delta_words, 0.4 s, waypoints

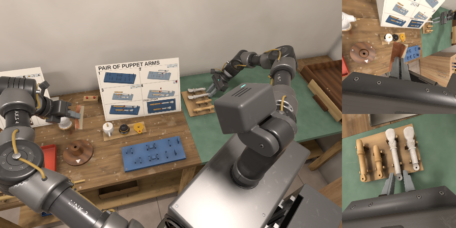R 277 1009 927, -48 87 -12, -25 0 97, 23. L -328 731 531, 47 81 35, 88 -44 -16, 2. Base. Camera 1047, 4 80 60, 100 -5 0

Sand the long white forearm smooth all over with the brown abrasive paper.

R left 8 down 7 near 2 tipright 1 L open 3 B500500500
